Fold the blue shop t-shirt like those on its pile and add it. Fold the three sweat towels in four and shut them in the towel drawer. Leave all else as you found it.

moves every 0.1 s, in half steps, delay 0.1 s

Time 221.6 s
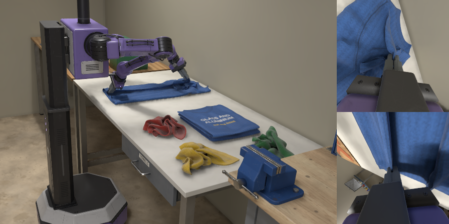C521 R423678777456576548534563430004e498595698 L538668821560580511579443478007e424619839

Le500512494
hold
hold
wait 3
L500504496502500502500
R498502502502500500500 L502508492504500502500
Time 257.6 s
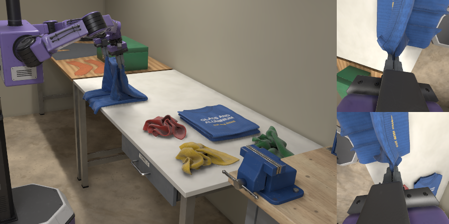C521 R443632745520597511585477547006e423563657 L417633793521597512415524454006e330598818

R521500511 L523498511 B490500500
R518500509 L519498511 B492500500
R514500509 L516500509 B493500500
R514500507 L512500507e506510496 B495500500
R510500506 L510500506 B496500500
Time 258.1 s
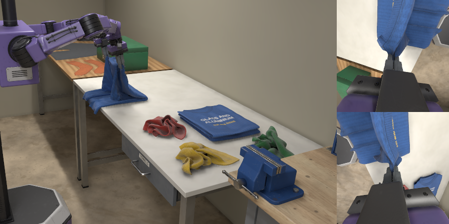C521 R443632746520597511585477547006e420565658 L417633793521597512415524454006e329598815

R508500504 L506500504 B497500500
hold
hold
hold
hold
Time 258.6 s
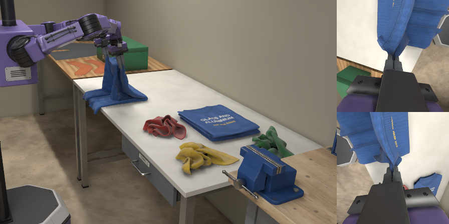C521 R444633746520597511585477547006e419565658 L417633793521597512415524454006e329599814

hold
hold
hold
R494506496502500496500 L494506496502500496500
R486514491504500494500 L488514493504500494500
R477524485506500490500 L479522487506500490500
